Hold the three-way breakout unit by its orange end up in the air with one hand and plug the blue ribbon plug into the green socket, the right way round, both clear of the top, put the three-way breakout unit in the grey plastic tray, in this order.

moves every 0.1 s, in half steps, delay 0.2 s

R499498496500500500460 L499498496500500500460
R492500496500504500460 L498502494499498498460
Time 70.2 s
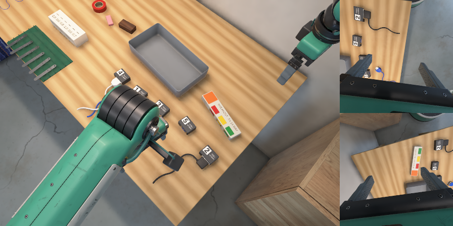C566 R581628338500600500424500435110e664593300 L485639286500600501424501435110e437594205

R482504497500510500460 L494506494499494496460
R463510497500518500480e472492518 L487514492498486492480
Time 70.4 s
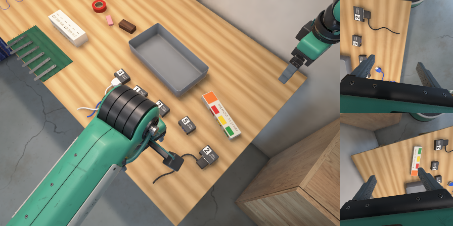C566 R581628338500600500424500435087e664593300 L485639286500600501424501435087e437594205

R444518497500528500500e458486524 L481524487496478489500
R430522498500534500500 L476532485496474487500
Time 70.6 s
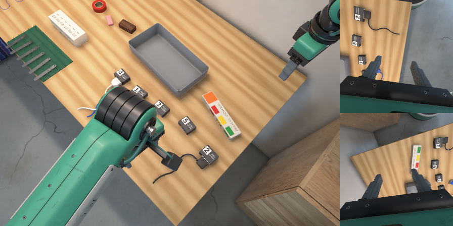C566 R579628338500600500421500439058e663592300 L484640286502600500426502432058e437595205

R423524498502536499500 L474534483493474485500
R421524496503538501500 L475534483493472485500
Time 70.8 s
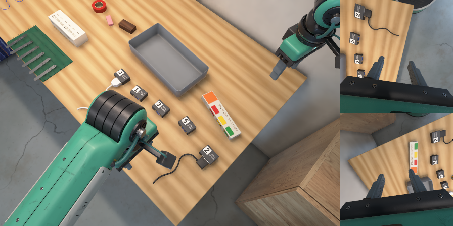C566 R574630338500600500416500445056e659591303 L483642285505600499431503428056e435597203

R422526498501540502500e433482528 L475532483495472485500
R423526498501540502500e430490529 L475532483495472485500
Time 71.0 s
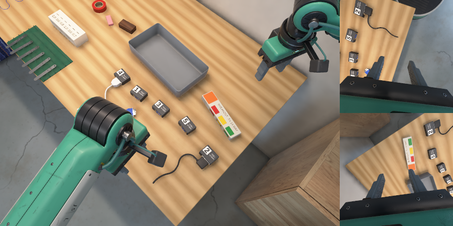C566 R564634338501600500408501460056e653588305 L479647283512599497440505420056e432601201

R423526498500538500500 L476532485495472485500
R423526498501538502500 L476534485493472485500
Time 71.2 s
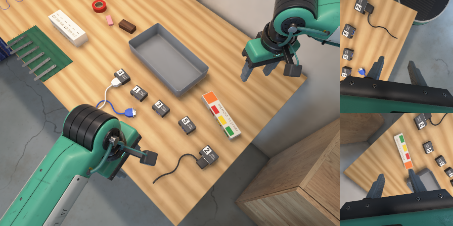C566 R557636338500600500404500471056e646586308 L477650282517599497447506415056e430604199

R423526498501538502500 L475532483493472485500
R423528498503540501500 L474534483493470485500
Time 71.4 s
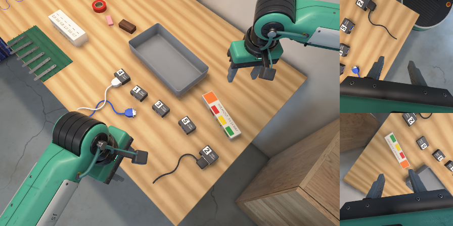C566 R549639338501600500401501484056e639584311 L475653281522597497457507410056e427607196

R423528498503538501500 L474532485495472485500
R423528498501538502500e415490511 L474532485495472485500
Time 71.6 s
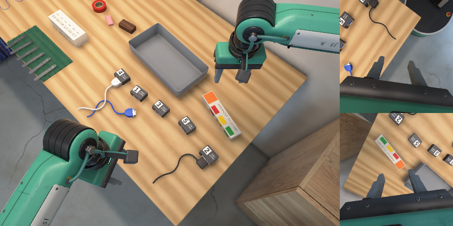C566 R539643338500600500400500502056e631583312 L471658279529596497469506405056e425611193

R423528498500538500500 L474532485495472485500
R423528498500540500500 L474532485495472485500
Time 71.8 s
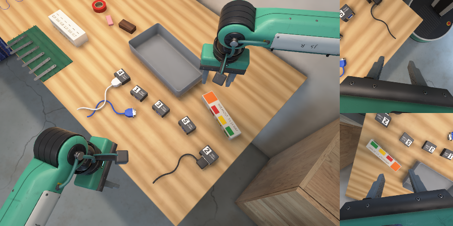C566 R531646338500600500401500516056e623582314 L468662278535594498480506402056e423614190

R423530498501540502500 L475532487495472485500
R423530498503538501500 L477528489493474485500
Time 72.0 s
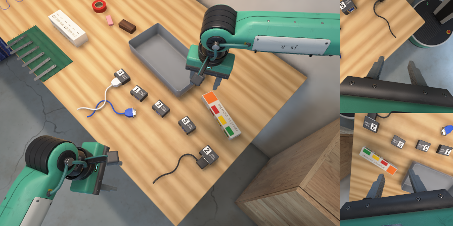C566 R523650338501600500405501531056e614581315 L466665276540591500490505401056e421618186

R423530498503538501500 L482524489494478487500
R426530499501538502500 L487516492498484492500
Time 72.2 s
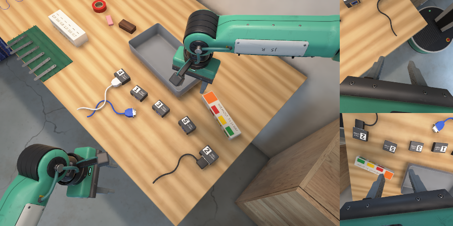C566 R514653338500600500410500544056e606581315 L463669275545589503501503400056e419621183

R426532499501538502500 L494510494499492496500
R428534498500538500500e410518489
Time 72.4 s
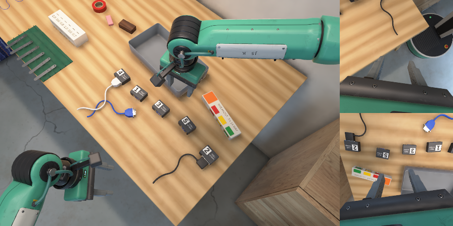C566 R508656338501600500416500553056e597582315 L461671275548587504507501400056e418623180

R428534498501538502500
R428534498503538501500
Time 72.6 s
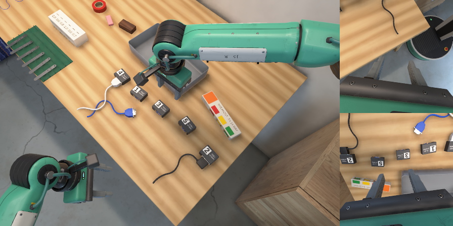C566 R498660338500600500426501568056e589584315 L460672274550587505511500401056e418625179

R428536498503540501500
R429538500503540501500
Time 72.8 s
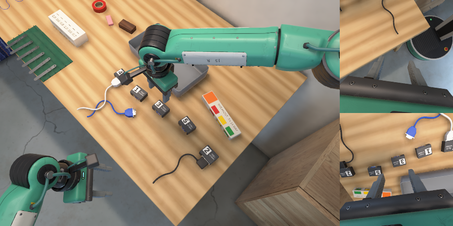C566 R490664338500600499437500578056e580586314 L460672274550587505511500401056e418625179

R430540500501538502500
R434544498500538500500
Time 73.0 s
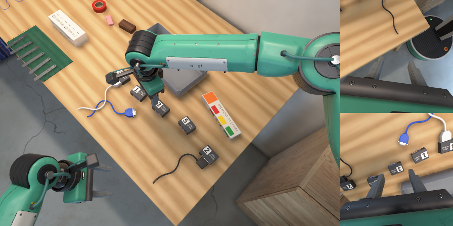C566 R484667338500600500446500584056e572589312 L460672274550587505510500401056e418625179

R437546500502538499500
R445550499503536501500
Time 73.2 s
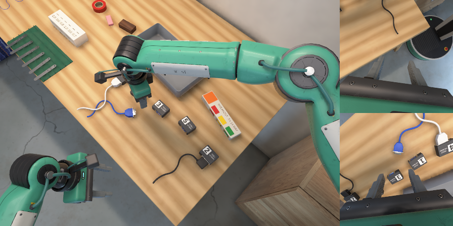C566 R475673338500600500461500592056e563593310 L460672274550587505510500401056e418625179

R458550499501532502500
R477540499501522502500 L502498499
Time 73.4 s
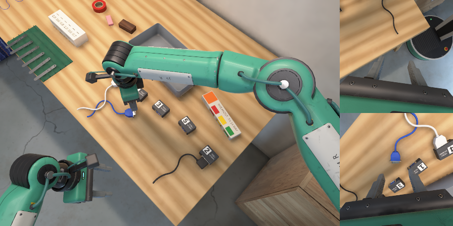C566 R468678338501600500475500597056e555599307 L460672274550587505510500401056e418625179

R489526499503512501500
R498512501
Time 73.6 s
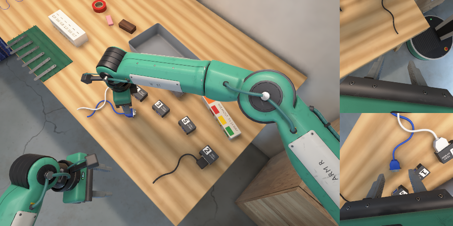C566 R464684338501600499486501599056e549604304 L460672274550587505510500401056e418625179

R501502497
R503498497500500500500
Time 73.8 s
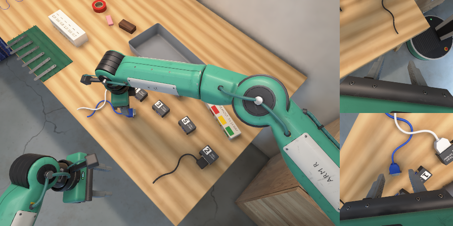C566 R463686339500600500489500599056e547607303 L460672274550587505510500401056e418625179

hold
hold
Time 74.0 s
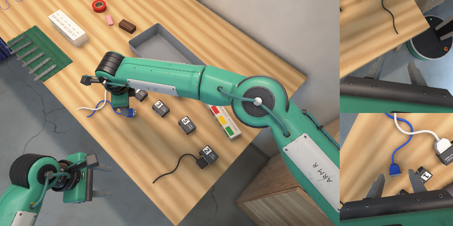C566 R463686338500600500489500599056e547607303 L460672274550587505510500401056e418625179

hold
R504496499
R506494498 L503496497
hold
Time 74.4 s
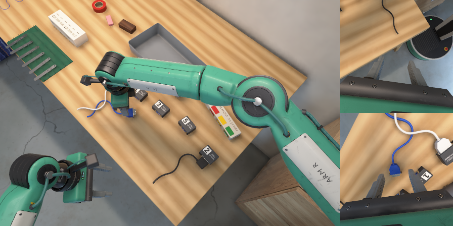C566 R463687338500600500489500599056e547607303 L460672274550587505510500401056e418625179

hold
L502498499
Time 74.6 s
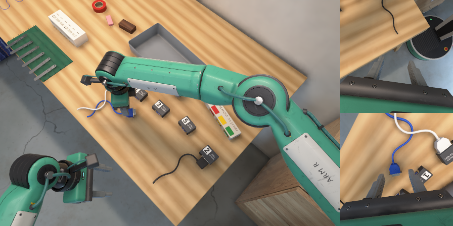C566 R463686338500600500489500599056e547607303 L460672274550587505510500401056e418625179

hold
R503500497500500500491
R504512494
R508526493500502500500
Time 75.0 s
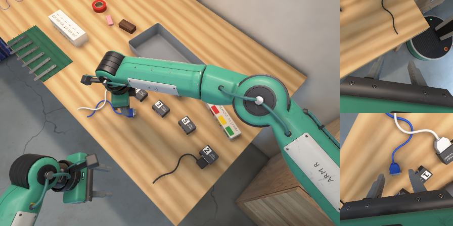C566 R463686338500600500489500599056e547607303 L460672274550587505510500401056e418625179

R510540492
R508546493499502503500
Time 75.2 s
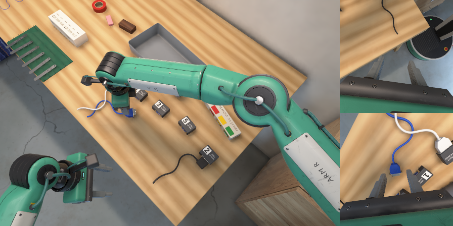C566 R463687338500600500489500599047e547607303 L460672274550587505510500401056e418625179

R506544494
R503534497
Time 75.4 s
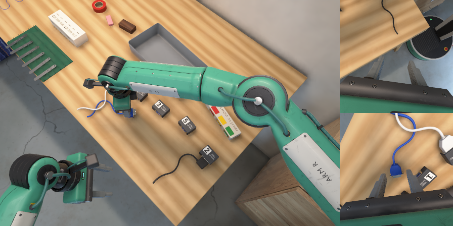C566 R464691337500600500490500600047e548609304 L460672274550587505510500401056e418625179

R503524497
R503514497
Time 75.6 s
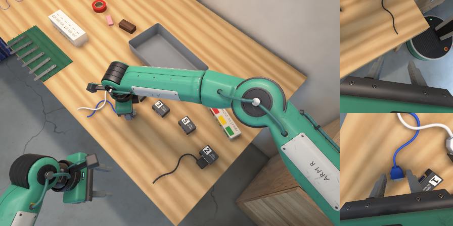C566 R464695337500600500490500600047e548612304 L460672274550587505510500401056e418625179

R502504499
hold
